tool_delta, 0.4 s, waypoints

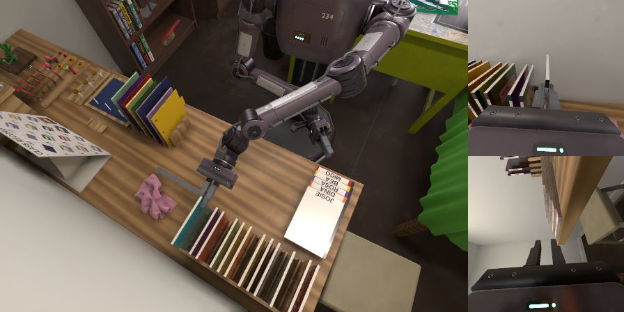R 294 913 440, 26 0 -96, 0 100 0, 20. L -149 727 202, -49 20 -85, -87 0 50, 6. Base. Camera 950, -7 90 43, 100 8 0

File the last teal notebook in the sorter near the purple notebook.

R500500500500500500500 L462498511500499500515 B500500500
